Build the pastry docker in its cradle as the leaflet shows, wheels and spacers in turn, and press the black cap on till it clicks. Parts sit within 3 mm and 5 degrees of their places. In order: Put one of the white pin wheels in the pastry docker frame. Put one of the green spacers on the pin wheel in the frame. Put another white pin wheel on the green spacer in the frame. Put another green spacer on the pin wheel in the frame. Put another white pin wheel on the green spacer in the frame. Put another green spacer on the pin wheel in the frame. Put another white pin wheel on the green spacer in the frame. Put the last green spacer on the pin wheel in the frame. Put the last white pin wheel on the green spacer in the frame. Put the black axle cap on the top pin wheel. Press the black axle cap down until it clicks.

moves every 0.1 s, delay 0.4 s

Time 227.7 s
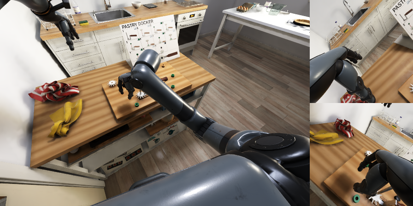C552 R467602343483597484436501577019t517521623i526571625m506544575r487540567e553610296 L406562390500600500528500404096t517513622i529394623m506393625r482393621e400531281

R510506493500517499500
R508513495499511499500
R506518496
R504514498500501500500
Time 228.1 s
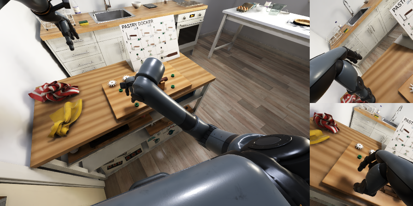C552 R473603339479597490460501592019t517521623i526571625m506544575r487540567e556614290 L406562390500600500528500404096t517513622i529394623m506393625r482393621e400531281

hold
hold
hold
R500506505
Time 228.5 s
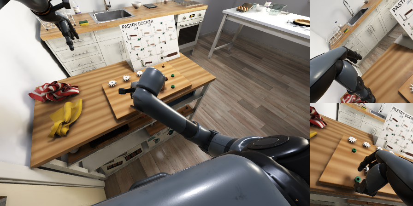C552 R477608337478597493476502597019t517521623i526571625m506544575r487540567e558616285 L406562390500600500528500404096t517513622i529394623m506393625r482393621e400531281

R501513510
R502518513
R501519512
R501517508
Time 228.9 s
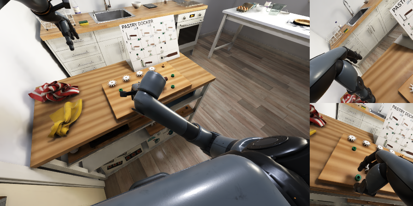C552 R477609336478597493477502597019t517521623i526571625m506544575r487540567e559617284 L406562390500600500528500404096t517513622i529394623m506393625r482393621e400531281

R501513503t500503500i500497500
R500508501t500505500i500495500
R500504500
Rt500504500i500495500
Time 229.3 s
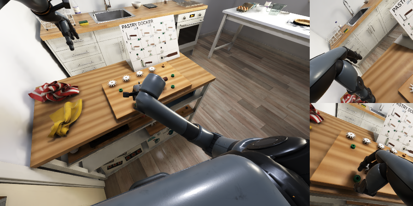C552 R478616341478597493477502597019t517521623i526571625m506544575r487540567e561617283 L406562390500600500528500404096t517513622i529394623m506393625r482393621e400531281

Rt500503500i500495500
Rt500503500i500495500
Rt500503500i500495500
Rt500504500i500495500
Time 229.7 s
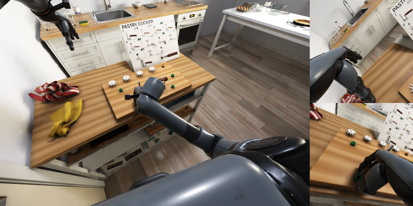C552 R478620342478597493476502597014t517525623i525567625m506544575r487540567e562617281 L406562390500600500528500404096t517513622i529394623m506393625r482393621e400531281

Rt500502500i500497499
R500499500t501506498i500493497m500500498r500500498
R500490500t501510497i499490496m500500497r500500497
R500477500i499491497
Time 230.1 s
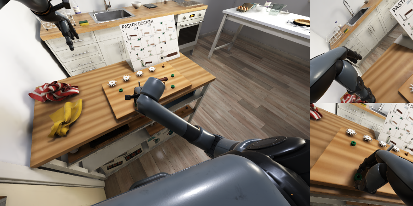C552 R478620342478597493477502597009t517528623i525563625m506544575r487540567e562617281 L406562390500600500528500404096t517513622i529394623m506393625r482393621e400531281

R500462500t501511497i499491497m500500497r500500497
R500450500t502510498m500500497r500500497
R500445503i499490497m500500497
R501448507500499499500t503509498m500500497r500500497
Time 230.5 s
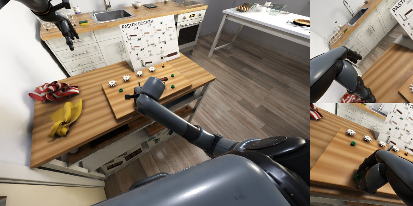C552 R478618342478597493477502597007t516528623i525561624m506544573r487540565e562617282 L406562390500600500528500404096t517513622i529394623m506393625r482393621e400531281

R501459511500494499500
R501473513500489500500m500500497r500500497
R502485513500485500500
R502491511500482500500t503510498m500500497r500501498
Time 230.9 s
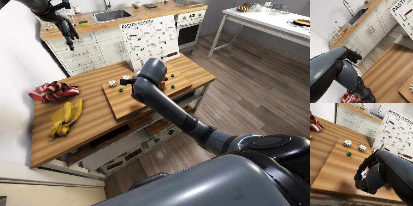C552 R478599343478597493477501597006t515529623i525561625m506544569r487540562e554613291 L406562390500600500528500404096t517513622i529394623m506393625r482393621e400531281

R502494511500481500500e509490511
R501495511500481501500e517486515
R501495512500481501500m500501499r500501499e514486514
R502496513500481501500
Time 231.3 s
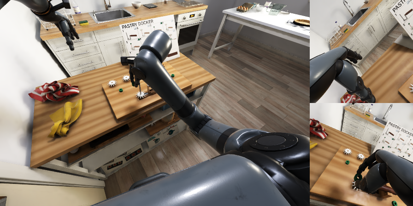C552 R479586348480597490463502593006t516529623i525561625m506544566r487540559e549607300 L406562390500600500528500404096t517513622i529394623m506393625r482393621e400531281

R502497514500481500500
R501498514500481500500
R501498514500482501500
R501498513500483501500e503486512
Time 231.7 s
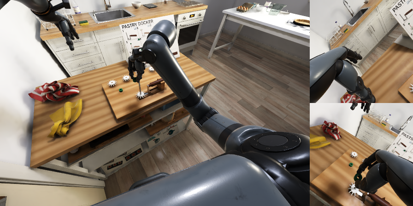C552 R479584352484597485438502579007t516529623i525561625m506544564r487541557e554602306 L406562390500600500528500404096t517513622i529394623m506393625r482393621e400531281

R502498511500486500500e507485511
R501499508501490500500e507488508
Re504494504
R500500500500499500500
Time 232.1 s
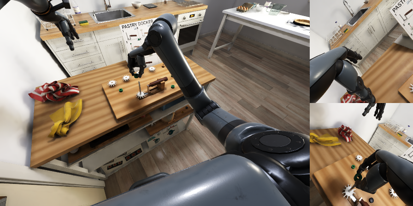C552 R480583358488597480418502558007t516529623i525561625m506545564r487542557e553597310 L406562390500600500528500404096t517513622i529394623m506393625r482393621e400531281

hold
hold
R503507496
R504515491
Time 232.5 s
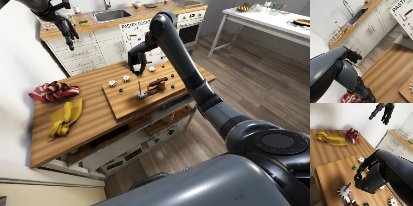C552 R481582362492597479410502544007t516529623i525561625m506545564r487542557e556592314 L406562390500600500528500404096t517513622i529394623m506393625r482393621e400531281

R504518491
R502516495
R500514499
R498511501
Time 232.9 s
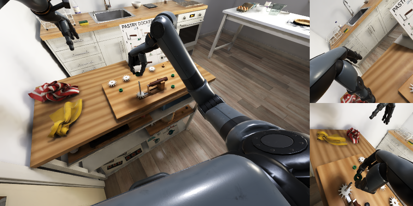C552 R482584360492597479410502544007t516529623i525561625m506545564r487542557e556593313 L406562390500600500528500404096t517513622i529394623m506393625r482393621e400531281

R497507502
R499506500
R501514499t504510498r500501500
R502525498
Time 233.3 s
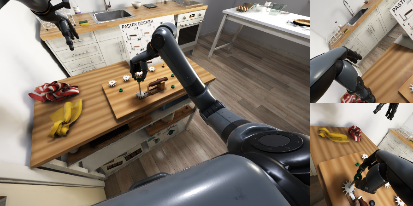C552 R482591359492597479410502544007t516529623i525561625m506545564r487542557e559597309 L406561390500600500528500404096t517513622i529394623m506393625r482393621e400531281

R501535499
R501540499
R500534500
R500524500t501508498i499493498
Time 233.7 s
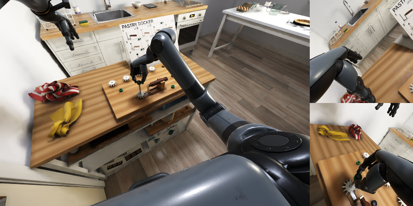C552 R482596359492597479410502544007t517529624i525561625m506545564r486542557e559599308 L406561390500600500528500404096t517513622i529394623m506393625r482393621e400531281

R500513499t501503499i500497499
R500506499t500499500i500501500
R500502500t500498500i500501500
Rt500498500i500502500
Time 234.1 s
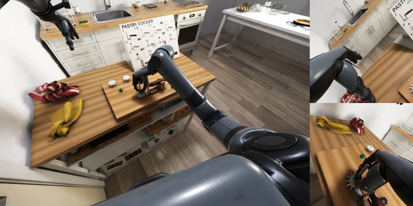C552 R482611359492597479410502544007t518529624i525561625m506545564r486543557e562604302 L406561390500600500528500404096t517513622i529394623m506393625r482393621e400531281

Rt500498500i500502500
Rt500495500i500506500m500500502r500499501
Rt500497500m500499506r500499505
Rm500500506r500497507
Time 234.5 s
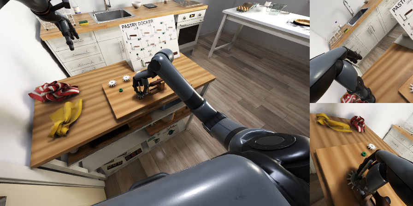C552 R482613359492597479410502544010t517527624i525563625m506545564r486543557e562605300 L406561390500600500528500404096t517513622i529394623m506393625r482393621e400531281

R500498500m500500506r500498507
R500491500m500500506r500499505
R501481500t500499500i500502500r500500503
R501470503t500493500i501507500
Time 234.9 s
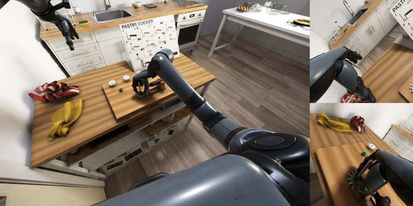C552 R482613359492597479410502544016t517523624i525568625m506544567r487542559e562605300 L406561390500600500528500404096t517513622i529394623m506393625r482393621e400531281

R502464508500501500500t500488500i501513500r500500501
R507471522500505500500t500487500i501512500
R511484535500510500500
R514497543500512500500t500496500
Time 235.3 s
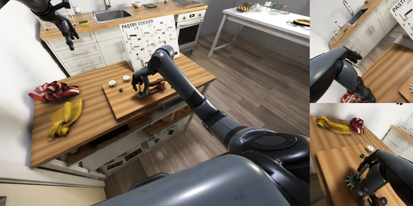C552 R482608359492597479410502544017t517523624i526570625m506544574r487540566e562604302 L406561390500600500528500404096t517513622i529394623m506393625r482393621e400531281

R515506547500513500500
R515511547501513500500
R515512547501512500500
R515512547501512499500
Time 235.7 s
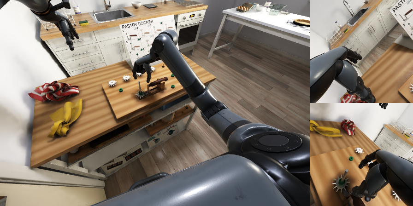C552 R486598370490597480415502553036t517510624i527582625m506544574r487540566e561598308 L406561390500600500528500404096t517513622i529394623m506393625r482393621e400531281

R515512547501513499500
R514512545502513499500
R513511543502512500500
R511509534502509500500
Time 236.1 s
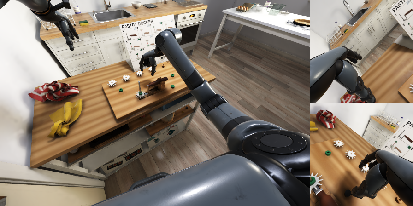C552 R492602390486597482426502567037t517509624i527583625m506544574r487540566e559593313 L406561390500600500528500404096t517513622i529394623m506393625r482393621e400531281

R508506523501507500500
R503503511
hold
R500501500501500499500
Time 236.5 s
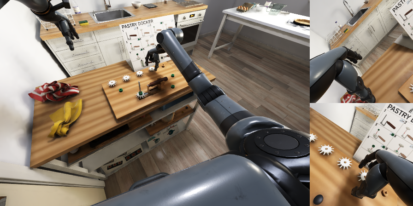C552 R499607409484598485439502579037t517510624i527583625m506544574r487540566e555586318 L406561390500600500528500404096t517513622i529394623m506393625r482393621e400531281

hold
R500501501
R498507506
R496514510500499500500
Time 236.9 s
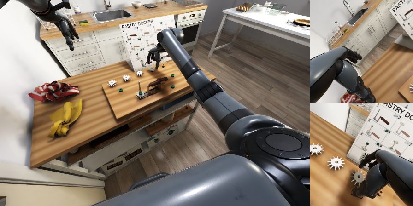C552 R500608413483598486443502582037t517510624i527583625m506544574r487540566e553583320 L406561390500600500528500404096t517513622i529394623m506393625r482393621e400531281

R495518511
R496520510501499500500
R498518506
R500514502t500503500i500497500
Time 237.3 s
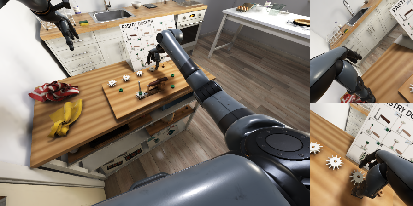C552 R500610415484598486442502582037t517510624i527583625m506544574r487540566e552582320 L406561390500600500528500404096t517513622i529394623m506393625r482393621e400531281

R500507500t500509500i499492500
R500504500t500512500i499488500
R500502500t500502500i500496500
Rt500503499i500496499r500500499
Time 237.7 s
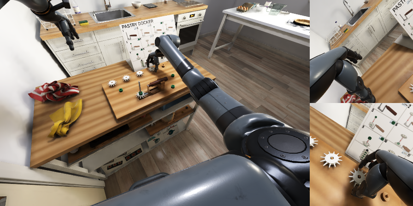C552 R499618418484598487441502581037t517510624i527583625m506544574r487540566e547579321 L406562390500600500528500404096t517513622i529394623m506393625r482393621e400531281

Rt501506499i500495499m500500497r500500497
hold
Rt500508499i499493499m500500497r500500497
Rt500508499i499493499m500500497r500500497
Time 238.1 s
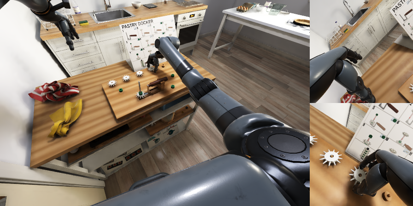C552 R498619418484598487441501581026t517517624i526575625m506544574r487540566e547580321 L406561390500600500528500404096t517513622i529394623m506393625r482393621e400531281

Ri499493499m500500497
Rt501507499i500493499m500500497r500500497
R500499500t501503500i500497500m500500497r500500497
R500492500r500501498
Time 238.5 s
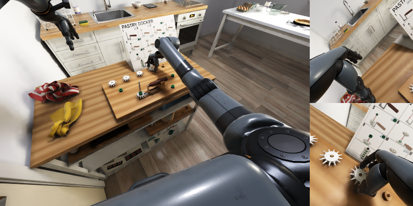C552 R498620418484598487441501581022t517519623i526572625m506544571r487540563e547580321 L406561390500600500528500404096t517513622i529394623m506393625r482393621e400531281

R499483498500499500500m500500499r500501500
R497473489500497500500m500500501
R494469478501495500500
R491471466501492499500
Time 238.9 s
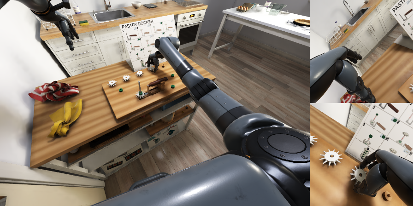C552 R498619418484598487441502581022t517520623i526572625m506544567r487540559e547580321 L406561390500600500528500404096t517513622i529394623m506393625r482393621e400531281

R488475458501490499500
R487478456501489499500t500506499i499495499
R487479456501489499500i499494499m500500499
R487479456501488499500t501507499i500493499m500500498r500501499
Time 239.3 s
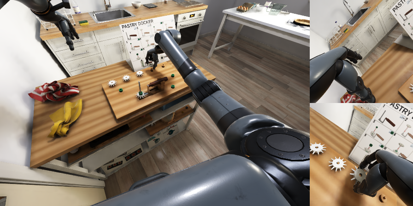C552 R496608412485598487437500578022t517519623i526572625m506544568r487541560e550581320 L406562390500600500528500404096t517513622i529394623m506393625r482393621e400531281

R487479455500488499500t501507499m500500497r500501498
R487478455500489499500
R486478455501489499500t501508499i499493498m500501498r500501498
R486479456501489499500m500501498
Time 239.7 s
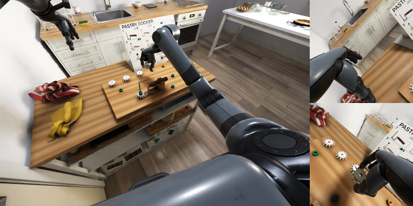C552 R491599394489599488426500567021t516520623i526571625m506544568r487541560e556589316 L406562390500600500528500404096t517513622i529394623m506393625r482393621e400531281

R487480458500489499500
R490484467500491499500
R494489479500494500500
R497494489
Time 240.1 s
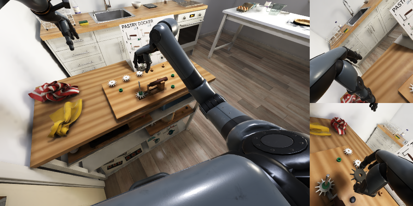C552 R485590375492599489416500554020t516520623i526570625m506545565r486543557e558592313 L406561390500600500528500404096t517513622i529394623m506393625r482393621e400531281

Rt501505500i500496500m500500501
Rt501504500i500497500m500499502r500499501
Rm500499503r500499502
R500501499m500499503r500499503
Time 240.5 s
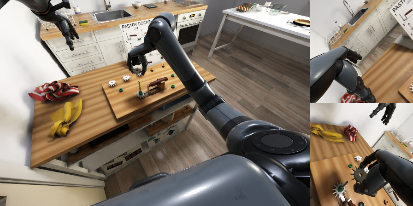C552 R481584363494599489411500545020t516521623i526570624m506545563r486543557e557593313 L406561390500600500528500404096t517513622i529394623m506393625r482393621e400531281

R501505496500500499500m500500503
R503510493500500498500
R504515491500500497500
R505518489500500497500
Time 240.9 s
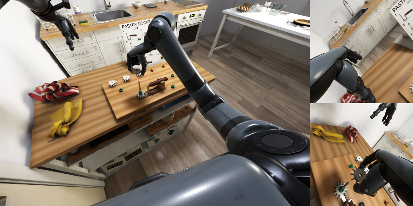C552 R481583362494599489411500545021t516520624i526571625m506544566r487542558e557593313 L406562390500600500528500404096t517513622i529394623m506393625r482393621e400531281

R503517492500500498500
R501514496
R499511500
R498509503
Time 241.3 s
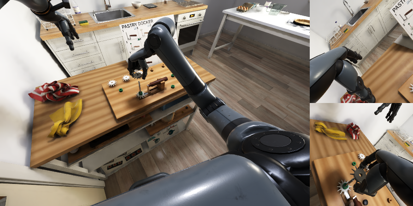C552 R482588359497599489411503545021t516520624i526571625m506544568r487542560e559595311 L406561390500600500528500404096t517513622i529394623m506393625r482393621e400531281

R498507503
R499504501
R500502500
hold
